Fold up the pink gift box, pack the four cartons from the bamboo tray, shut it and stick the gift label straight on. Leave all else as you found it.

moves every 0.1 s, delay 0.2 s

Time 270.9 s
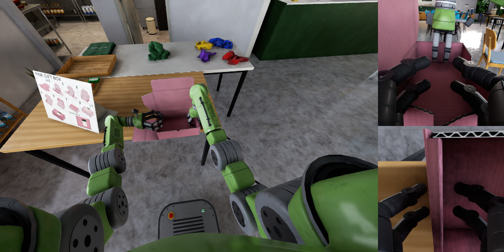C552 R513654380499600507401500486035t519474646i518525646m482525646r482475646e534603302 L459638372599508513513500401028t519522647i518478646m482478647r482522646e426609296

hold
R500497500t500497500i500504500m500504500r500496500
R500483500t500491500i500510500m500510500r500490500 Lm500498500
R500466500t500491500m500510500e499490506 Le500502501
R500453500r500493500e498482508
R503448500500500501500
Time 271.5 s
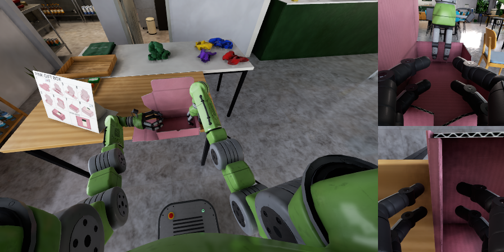C552 R513649380499600508401500486046t519469646i518530646m482530646r482470646e533602302 L459638372599508513513500401028t519522647i518478646m482478647r482522647e426609296

R513450499501500504500
R526456498502500507500 Lm500497500
R539464497504500510500
R547472496505500512500
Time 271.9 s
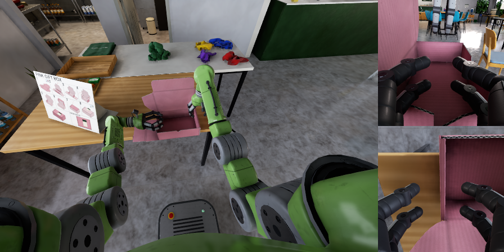C552 R516629379495599510401497486054t519465646i518535646m482535646r482465646e535594303 L459638372599508513513500401028t519522647i518478646m482478647r482522647e426609297

R548476496506500512500
R543478497505499511500
R533483498504499509500e520499496
R524488499503500506500e514503500 Lr500503500e500504500
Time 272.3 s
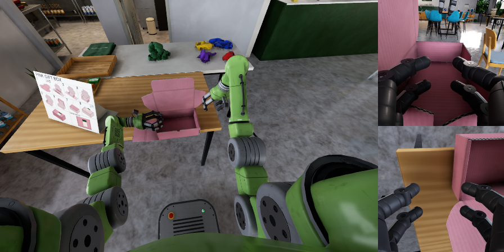C552 R535616378479596518403481485054t519465646i518535646m482535646r482465646e546590298 L459638372599508513513500401028t519522647i518478646m482478646r482522647e426609297

R512494499e507502500
R503497500500500501500e502500500
Re500500500
hold
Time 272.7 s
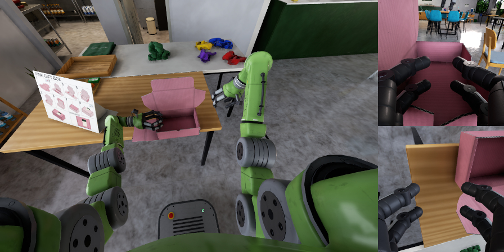C552 R543611377471593522405474483054t519465646i518535646m482535646r482465646e552589297 L459638372599508513513500401028t519522647i518478646m482478646r482522647e426609297

R501502498500500501500
R506509491500501506500
R512518482500502513500
R516523477500503517500
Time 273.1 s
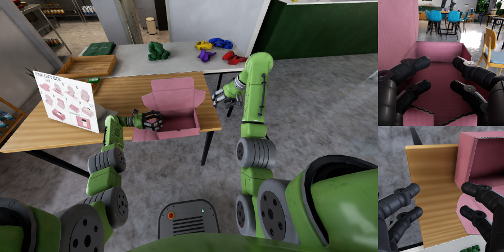C552 R543612377469593522405472484054t519465646i518535646m482535646r482465646e553590297 L459638372599508513513500401028t519522647i518478646m482478646r482522647e426609297

R517525476500503517500
R513531478499503516500
R508537482499502514500
R501541490500501508500
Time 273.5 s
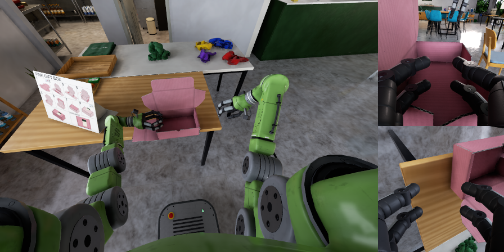C552 R549621367449583524414451487054t519465646i518535646m482535646r482465646e557597286 L459638372599508513513500401028t519522647i518478646m482478646r482522646e426609297

R495542498500501503500
R492542501 Lm500498501
R491540502
R487536500
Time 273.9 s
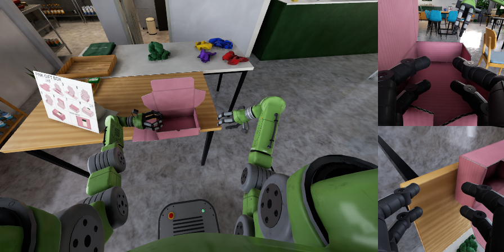C552 R549639364441577525419442489054t519465646i518535646m482535646r482465646e557608280 L459638372599508513513500401028t519522647i518478646m482478646r482522646e426609297

R484530499
R481525497
R479518497 Lr500504501
R477509497500500499500
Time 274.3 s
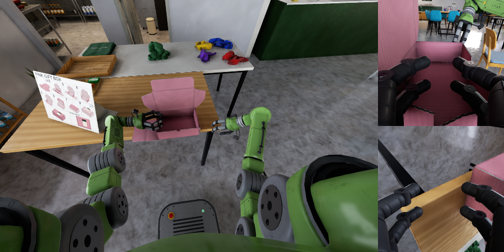C552 R543653364441577524419442489054t519465646i518535646m482535646r482465646e555615277 L459638372599508513513500401028t519522647i518478646m482478647r482522646e426609297

R477501497500499497500
R481491499500497491500 Lr500503500
R486485502501495487500
R492482508503491487500 Lm500498500
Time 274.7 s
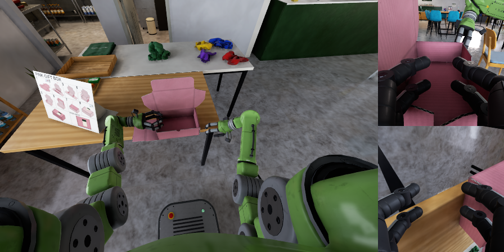C552 R534657362444579524417445489054t519465646i518535646m482535646r482465646e552618274 L459638372599508513513500401028t519522647i518478646m482478647r482523647e426609297

R497484511504487489500
R499486512505486490500
R499487513506486491500
R497487515505489492500
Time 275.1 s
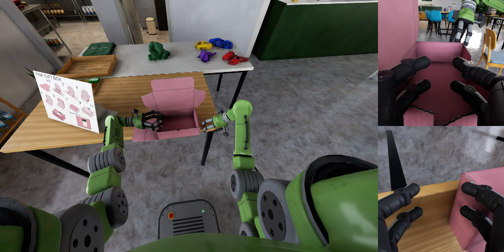C552 R531650366456588520411462473054t519465646i518535646m482535646r482465646e550614278 L459638372599508513513500401028t519522647i518478646m482478647r482522647e426609297

R495486517503492494500
R492487518501497496500
R490488519500503498500
R488489518498506500500
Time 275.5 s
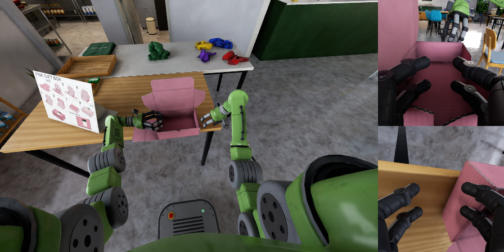C552 R530644373463591519413473458054t519465646i518535646m482535646r482465646e549611286 L459638372599508513513500401028t519522647i518478646m482478647r482522647e426609297

R485488515497508500500
R483488511497511500500
R480487508497512500500 Lm500497500
R478490504498509499500
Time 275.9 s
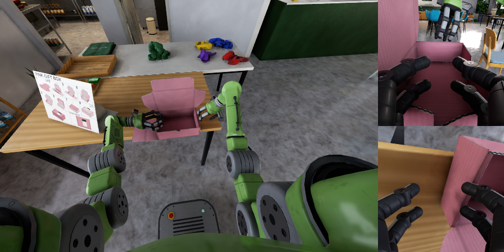C552 R524639380466592520409473468054t519465646i518535646m482535646r482465646e547606294 L459638372599508513513500401028t519522647i518478646m482478647r482522647e426609297

R477494500499506498500
R477499498500503498500
R478504497
R484511498500500499500
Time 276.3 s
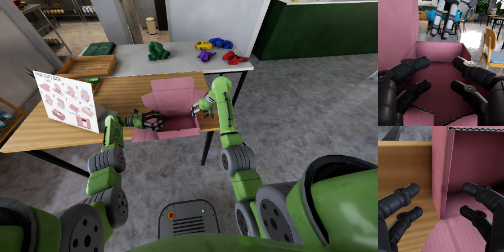C552 R515636381470593521406474480054t519465646i518535646m482535646r482465646e543603296 L459638372599508513513500401028t519522647i518478646m482478646r482522647e426609297

R489515498 Lr500503501
R495511499
hold
Lr500502500
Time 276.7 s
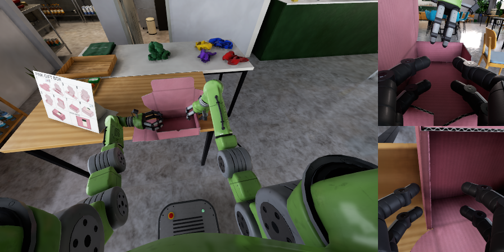C552 R509640380471593521405475480054t519465646i518535646m482535646r482465646e540605295 L459638372599508513513500401028t519522647i518478646m482478646r482522647e426609297

hold
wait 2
R503492499499501496500t500505500i500495500m500495500r500505500
R505488498497502492500t500510500
R503500499496502489500t500504500 Lm500497501
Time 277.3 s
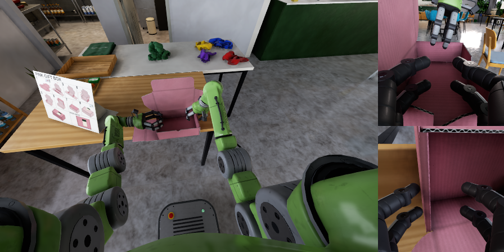C552 R509641380472594521405476480054t519465646i518535646m482535646r482465646e540605295 L459638372599508513513500401028t519522647i518478646m482478646r482522647e426609297

R501519501495502488500t500504500i500496500m500495500r500505500
R500526502496502489500t500503500i500496500m500496500r500504500
R500526501497502490500i500496500m500496500r500504500
R501523501497501492500t500502500i500497500m500497500r500503500
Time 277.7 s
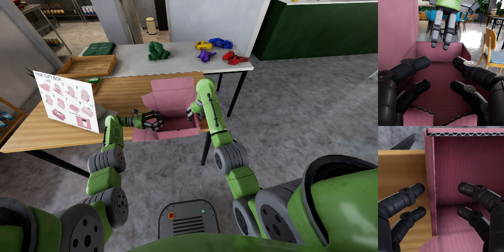C552 R511643380487598516402490484042t519472646i518530646m482529646r482471646e537602298 L459638372599508513513500401028t519522647i518478646m482478647r482522647e426609297

R502519501496501494500t500505499i500491498m500491498r500509498
R502514501496500496500t500501500i500499500m500499500r500501500
R503509501496500498500t500499501
R503505501
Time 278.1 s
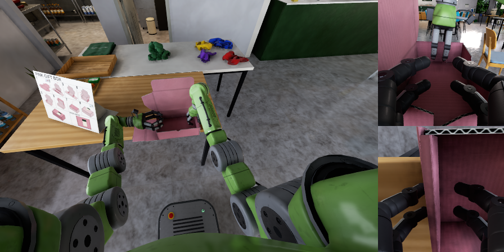C552 R512652380498599510401500487031t519477646i518523645m482523646r482477646e534603301 L459638372599508513513500401028t519522647i518478646m482478647r482522647e426609297

R502502501 Lm500498500
R501501500
R501499500
hold
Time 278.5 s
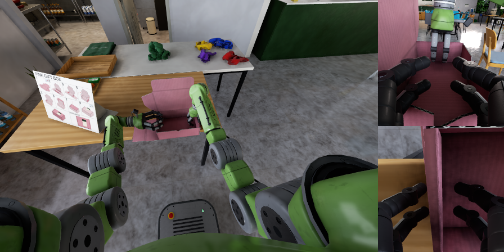C552 R512654381499600507401500486035t519475647i518525646m482525646r482475646e533603303 L459638372599508513513500401028t519522647i518478646m482478647r482522647e426609296

hold
R500500499
Re499508503
Re499508503 Le500502501
hold
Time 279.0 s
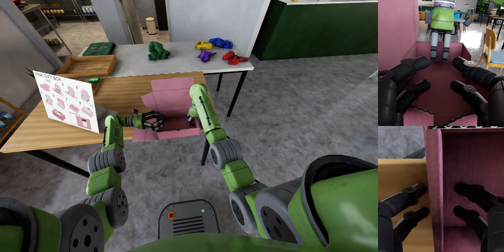C552 R513654381499600507401500486035t519475647i518525646m482525646r482475646e533603303 L459638372599508513513500401028t519522647i518478646m482478647r482522647e426609297

hold
R501483501
R503468501
R505458501499500500500
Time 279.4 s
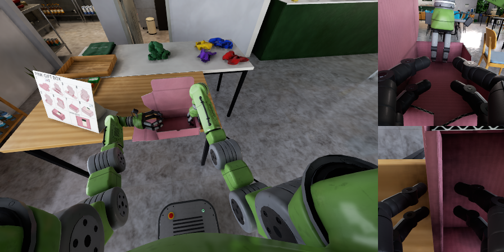C552 R513654381499600507401500486035t519475647i518525646m482525646r482475646e533604303 L459637372599508513513500401028t519522647i518478646m482478647r482522647e426608296

R508460501498500500500
R514472503496500500500
R518489504494500499500
R513502503495500499500
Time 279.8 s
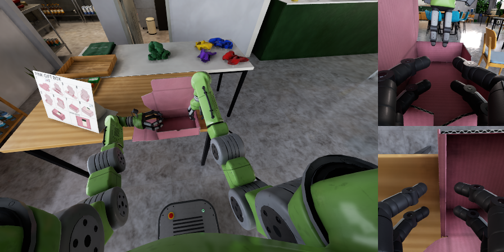C552 R515638381499600507401500486035t519475647i518525646m482525646r482475646e534596305 L459637372599508513513500401028t519522647i518478646m482478647r482522647e426608297

R506509501
R501510499
R500508499
R500505500
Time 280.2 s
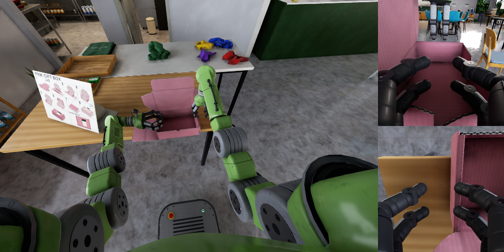C552 R520637382500600500401500486035t519475647i518525646m482525646r482475646e535592308 L459637372599508513513500401028t519522647i518478646m482478647r482522647e426608296

Ri500501501m500501501
hold
R500504500 Lm500498500r500503500
Ri500502502
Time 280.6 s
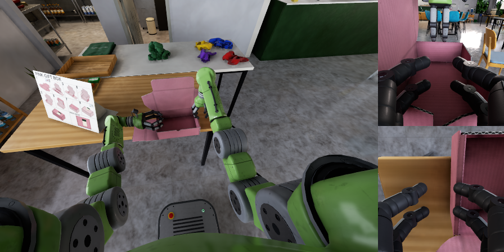C552 R520638382500600501401500486034t519475647i518524646m482524646r482475646e536593308 L459637372599508513513500401028t519522647i518478646m482478647r482522647e426608297

Ri500503502m500503502
hold
R499499499i500504502m500504502
R498495499i500505501
R497495499m500504501 Lr500504501
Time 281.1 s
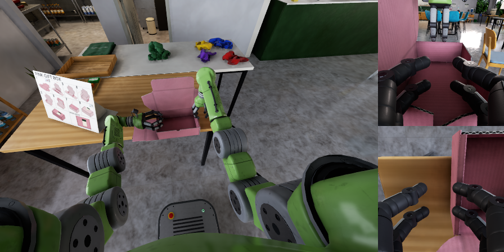C552 R520638382500600501401500486033t519475647i518523647m482524647r482475646e535593308 L459637372599508513513500401028t519522647i518478646m482478646r482521646e426608297

R497498500i500502500m500502500
R498503500i500499500m500499499
R499505500i500498499
R500506500
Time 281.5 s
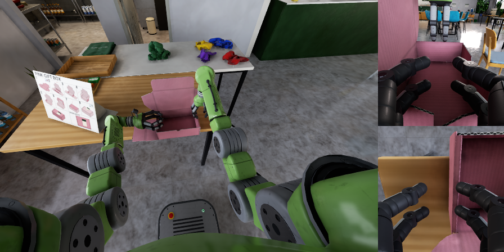C552 R519637382500600501401500486037t519475647i518528647m482527648r482475646e535592308 L459637372599508513513500401028t519522647i518478646m482478646r482523647e426608297

R500506500
R501508499i500499500 Lm500497501r500502500
R501509500i500499500
hold
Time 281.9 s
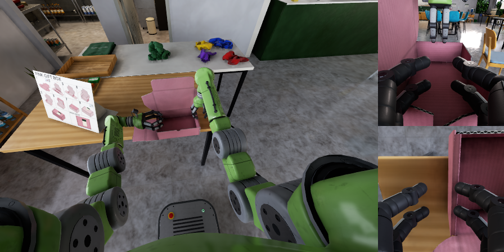C552 R518638382500600501401500486035t519475647i518526646m482525647r482475646e535593308 L459637372599508513513500401028t519522647i518478646m482478646r482523647e426608297

hold
R502508500499500499500i500500501 Lm500499500
hold
R503507499
R503500499i500500502m500502501 Lm500499500
R503494500i500500502 Lm500499500
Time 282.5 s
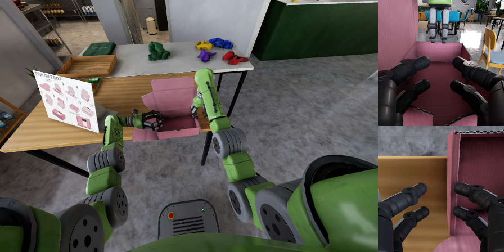C552 R518639382499600501401499486035t519475647i518525646m482524646r482475646e535593309 L459637372599508513513500401028t519522647i518478646m482477647r482522646e426608297

R503494500 Lm500499500
R502497500
R501503500i500500499m500499500
R500506500
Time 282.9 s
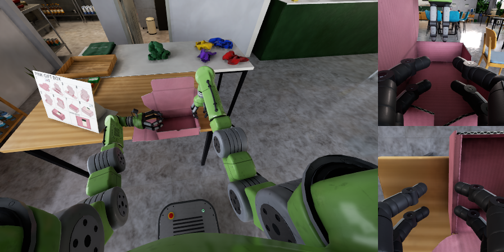C552 R519637382500600500401500486035t519475647i518526648m482526647r482475646e535592308 L459637372599508513513500401028t519522647i518478646m482479647r482522647e426608296

R501509500
R501512499
R501515499
R501517499i500503501m500502501
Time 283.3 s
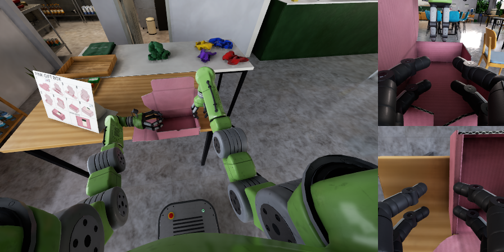C552 R519638382500600501401500486034t519475647i518524646m482524646r482475646e535593308 L459637372599508513513500401028t519522647i518478646m482478647r482522647e426608297

R502519499i500504502m500504502
R503521500i500506503
Ri500507504m500506503 Lr500504501
R502520499i500508505m500507505
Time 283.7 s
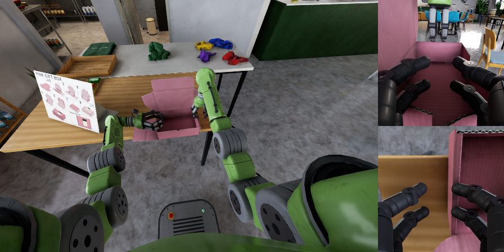C552 R519639383498600502401498486031t519475647i518522644m482522644r482475646e536593309 L459638373599507513513500401028t519522647i518478646m482477647r482521646e426608298

Rm500509505 Lm500501500
Ri500510505m500510505
R501516498t500504500i500506505m500505504r500502501
R499503498t500506499i500501503m500500502r500504500
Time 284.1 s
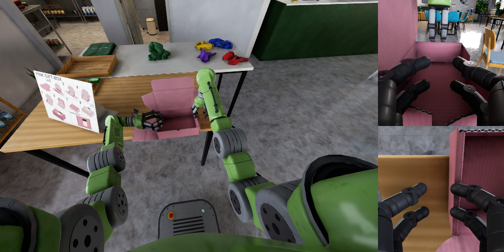C552 R519639383498600502401498486030t519475647i518520644m482520644r482475646e536594310 L459637373599507513513500401028t519522647i518478646m482477647r482522647e426608298

R497491498499500499500i500499502m500499501e497497500 Lm500501500e501503499
R489499497501500503500t500501500i500502501m500501501r500502500 Lm500501500
R484514496502500507500t500504499i500495499m500495499r500505499e499505497 Lm500499500r500502500e501506499
R488529496501500506500t500507498i500490497m500490497r500510497 Lr500501500
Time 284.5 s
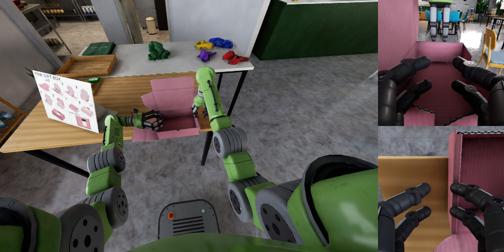C552 R518637382497600501401498486025t519480646i518520647m482520646r482478646e535592308 L459637372599508513513500401028t519522647i518478646m482480646r482524647e426608297

R496532499501500503500t500501500i500499500m500499500r500501500 Lm500498500
R500529500500500502500r500500501 Lr500501500
R501521500r500497502
R501511500501500501500 Lm500498501r500500499
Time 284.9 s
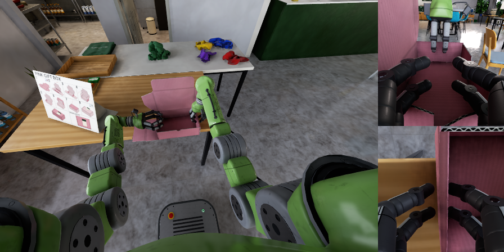C552 R514649381490600502401491486016t519483646i518515645m482515645r482483645e536598305 L459637372599508513513500401028t519522647i518478646m482479646r482524647e426609296

Lm500497501
hold
Lr500501500
Rt500502500i500498500m500498500r500503500
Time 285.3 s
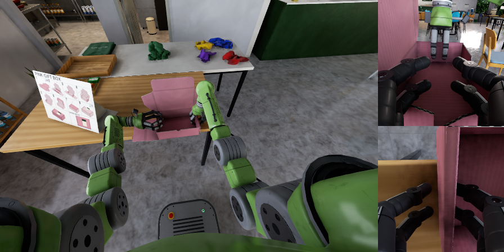C552 R514653381489599502402490486022t519481646i518519646m482518646r482481647e536601305 L459637372599508513513500401028t519522647i518478646m482478647r482522646e426609296

Rt500505500i500495500m500496500r500505500 Lm500498500r500501501
Rr500505500
Rt500505500i500495500m500496500r500505500
Rt500504500i500495500m500496500r500505500
Rt500504500i500499500m500496500r500505500
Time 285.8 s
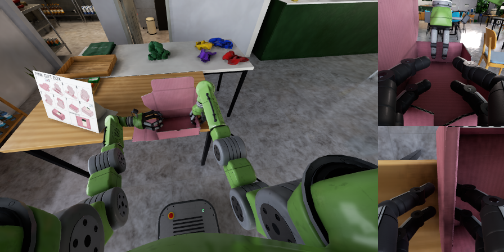C552 R514653381489599502402490486014t519486646i518515647m482515646r482485647e536601305 L459637372599508513513500401028t519522647i518478646m482478647r482522647e426609296

Rt500504500i500501500m500501500r500506500
Rt500504500m500501500r500506500
Rt500501500i500498499m500499499r500502499
Rt500508496i500483493m500483493r500514493
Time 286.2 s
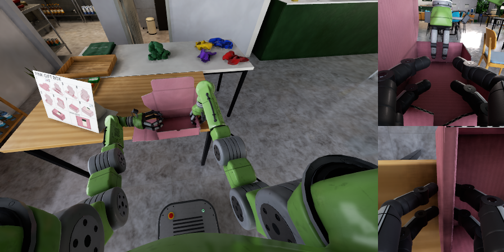C552 R514653381489599502402490486009t519490647i518515647m482514647r482490647e536601305 L459637372599508513513500401028t519522647i518478646m482478647r482522647e426609296

Rt500517490i500469484m500469484r500527484
Rt500524485i500462477m500462477r500535476
Ri500464478 Lm500498500
Rm500465478
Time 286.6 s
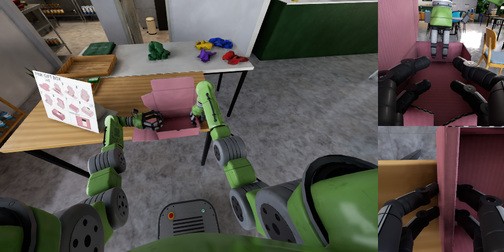C552 R514653381489599502402490486004t519492645i518512646m482512646r482492646e536601305 L459637372599508513513500401028t519522647i518478646m482478647r482522647e426609296

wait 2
R500500500
R499500500500500496500
R499500500501500492500
R499500500502501491500
R498500500502501490500
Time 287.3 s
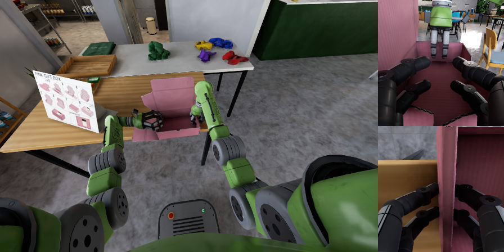C552 R514653381493600503401494486003t519493645i518511646m482511645r482492646e535601305 L459637372599508513513500401028t519522647i518478646m482478646r482522647e426609296

R499501500501500490500
R499501500501500490500 Lr500502500
R499501500502501490500i500466480m500466480r500535476
R499501500502500490500
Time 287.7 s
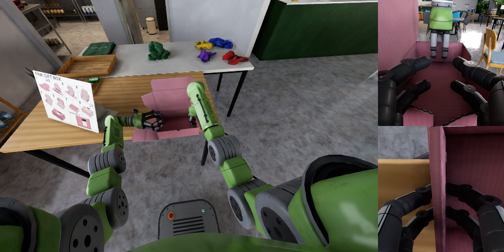C552 R514653381508600505401508486003t519492645i518511645m482511645r482492646e532600305 L459637372599508513513500401028t519522647i518478646m482478646r482522647e426609296

R500501500501500494500
Ri500468481m500468481r500536475
hold
hold
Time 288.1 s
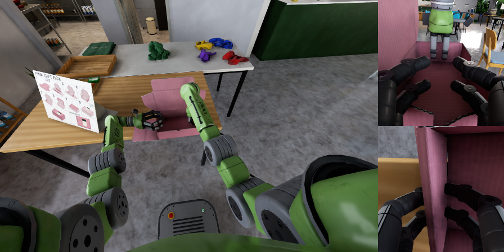C552 R514653381518598506403519487003t519491646i518510645m482510644r482491647e528600305 L459637372599508513513500401028t519522647i518478646m482478646r482522647e426609296

Rt500519490i500475488m500475488r500529482 L502507497
Rt500514493i500482493m500482493r500523488 L502506497
Rt500511494i500487495m500487495r500518490 L502504497
Rt500509496i500491497m500490497r500515492 L502503498r500501500
R502501499499500502500t500508496i500493498m500493498r500513493 L502502498
R502500499499500505500t500507497i500495499m500495499r500512494 L502501498
R503501499499500508500t500506497i500496499m500496499r500511495 Lm500499501
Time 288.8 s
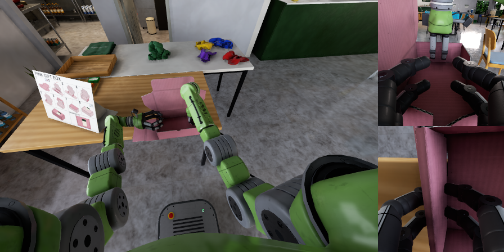C552 R514653381518598506403518487004t519490646i518510645m482510645r482490647e529600305 L460637372599507513513500401028t519522647i518478646m482477647r482522646e426609296

R503501499499500509500t500505498i500497500m500496500r500509496
R502501499m500497500
Rt500504498i500497499r500508496 Lm500501500
Rr500507497
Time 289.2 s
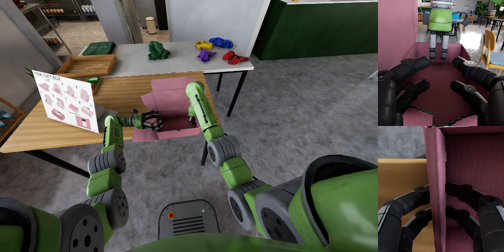C552 R514653381507600505401508487006t519491646i518512646m482512646r482491647e532600304 L460637371599507513513500401028t519522647i518478646m482476647r482522646e426609295

hold
Rt500503499i500497499m500497499r500505498
Rt500501500i500499500m500499500r500502499 L502501498m500501499
R500500499499499501500t500499500i500501500m500501500r500499500 L502500498
R501500499499499504500t500499500m500501500r500499500 L502499498m500501499
R502500499499500508500t500498500i500502500m500502500r500498500 L501498499r500501501
R503500499499500510500i500502500m500502500 Lm500501500
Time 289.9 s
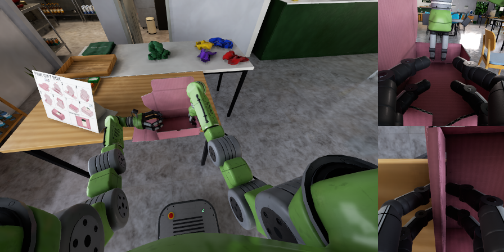C552 R514653380506600504401507486007t519490646i518513646m482513647r482490647e532600304 L460637371599507513513499401028t519522647i518478646m482477647r482522646e427609295

R502499500499500510500
R502498500499500507500
Rt500498500m500499500r500498500 Lr500499499
Ri500499500
